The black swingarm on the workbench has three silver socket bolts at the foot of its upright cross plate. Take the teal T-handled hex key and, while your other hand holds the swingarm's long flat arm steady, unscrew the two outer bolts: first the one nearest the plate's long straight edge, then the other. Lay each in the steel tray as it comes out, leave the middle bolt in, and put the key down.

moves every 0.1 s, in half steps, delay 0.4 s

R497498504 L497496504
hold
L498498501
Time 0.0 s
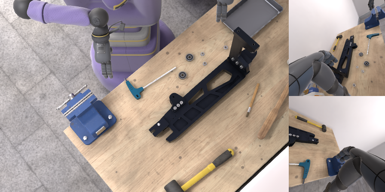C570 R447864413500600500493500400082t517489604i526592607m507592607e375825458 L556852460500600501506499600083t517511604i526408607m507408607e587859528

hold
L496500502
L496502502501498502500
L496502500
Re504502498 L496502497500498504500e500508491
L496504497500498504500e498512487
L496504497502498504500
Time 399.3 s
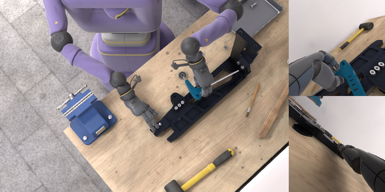C570 R477921374523591466549459423026t551588563i526629585m507629585e394881449 L534891393491600500448495585011t517475605i526449606m507449606e570875469

Ri494487513m494487512 L523468502490492516500
Ri494487513m494487512 L514480502494496510500
Ri494487513m494487512 L506492504
Ri494487513m494487512 L504496503
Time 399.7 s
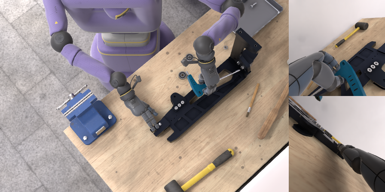C570 R477921374523591466549459423026t551588563i526630585m507630585e394881449 L538885393477597499447488584011t517475605i526449606m507449606e572873472

Ri494487513m494487513 L502496504
Ri494487513m494487513 L500494504
Ri494487513m494487513 L499490507
Ri494486513m494487513 L501488506
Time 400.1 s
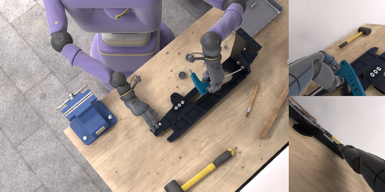C570 R477921374523591466549459423026t551588563i526630585m507630585e394881449 L540883394473596496446488583011t517475605i526449606m507449606e574873474

Ri494486513m494487513 L500490504
Ri494486513m494487512 L498496501502498499500
Ri494486513m494487512 L496502497503496496500
Ri494487513m494487512 L496514491506494490500
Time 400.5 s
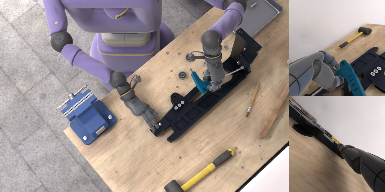C570 R477921374523591466549459423026t551588563i526630585m507630585e394881449 L541882395473596496446488583011t517475605i526449606m507449606e574873475

Ri494487513m494487512 L497524484511492486500
Ri494487513m494488512 L499532483514492482500
Ri494487513m494487512 L500532487514492482500
Ri494487513m494487512 L497530495510496484500e488498484
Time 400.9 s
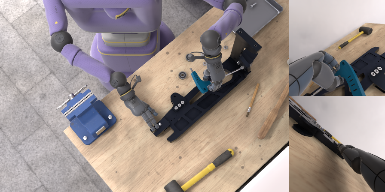C570 R477921374523591466549459423026t551588563i526630585m507630585e394881449 L540884393477597498443488581011t517475605i526449606m507449606e573873473

Ri494486513m494487512 L492528502507502486500e494500492
Ri494486513m494487512 L494516505504504489500
Ri494487513m494487512
Ri494487513m494487512
